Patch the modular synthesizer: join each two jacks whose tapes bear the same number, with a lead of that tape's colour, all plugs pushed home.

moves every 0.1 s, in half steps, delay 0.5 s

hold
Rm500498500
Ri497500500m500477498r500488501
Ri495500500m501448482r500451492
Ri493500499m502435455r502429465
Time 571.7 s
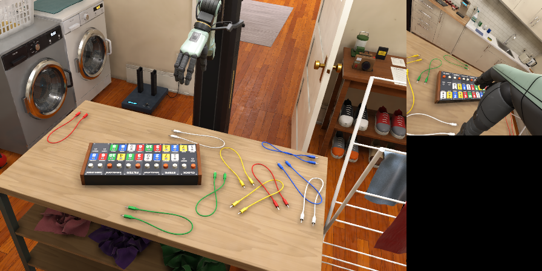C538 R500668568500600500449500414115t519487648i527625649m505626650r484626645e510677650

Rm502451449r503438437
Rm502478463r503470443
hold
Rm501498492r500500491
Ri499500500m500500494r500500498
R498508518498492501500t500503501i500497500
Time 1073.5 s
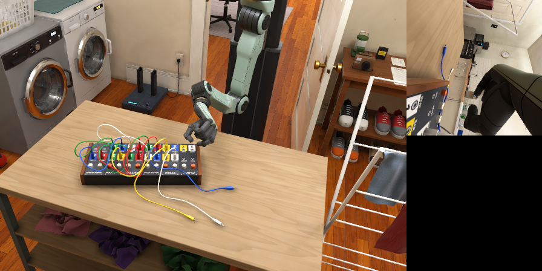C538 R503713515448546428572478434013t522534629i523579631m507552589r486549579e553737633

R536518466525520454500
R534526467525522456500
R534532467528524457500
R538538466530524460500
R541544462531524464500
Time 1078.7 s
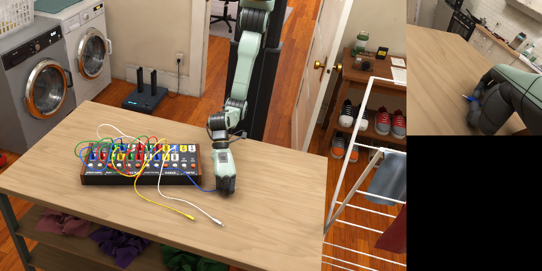C538 R537751494510599488506487401000t522543628i526566631m508552578r486550569e550730606

R454414454494484513500
R440420453497478514500
R428426460498476516500
R418430472500472517500
R413438487501466519500
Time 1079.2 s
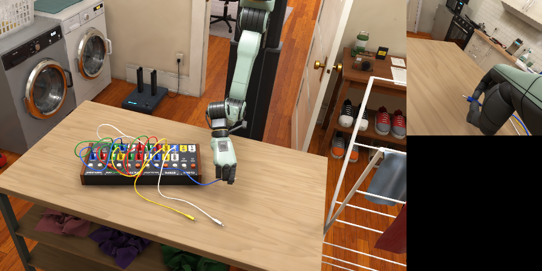C538 R535734490508599485509485402000t522543628i525566631m508554575r486551567e547727600

R406448507501462519500
R403462527501460519500
R408476551499462520500
R419492573495464521500
R436506588491470521500
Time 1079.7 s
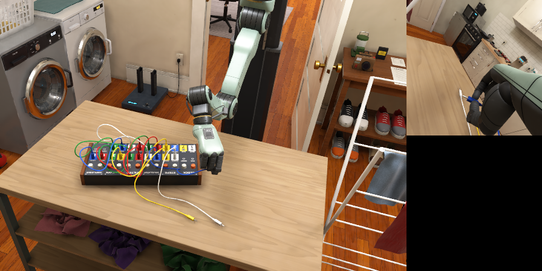C538 R515713480496599484534486407000t522543628i525566632m508554575r486551567e534711581

R450516597488476520500
R464524605488484520500
R476530608490490519500
R487538608491496516500
R496544598491500514500
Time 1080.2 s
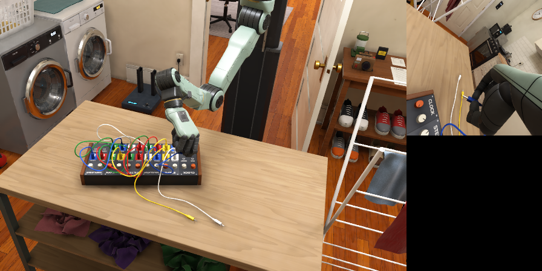C538 R490706492484596478567494426000t522543628i525566632m508554575r486551567e517701579

R501550573482500520500
R503552546474500526500
R504548526472502526500
R504540516475502523500
R504530509479500519500
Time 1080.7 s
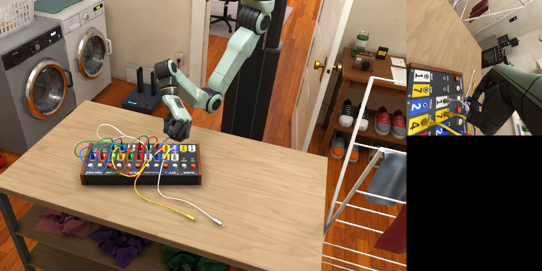C538 R482713520471589465575499434000t522543628i525566632m508554575r486551567e517716599

R500522506484500515500
R500512504
hold
hold
hold
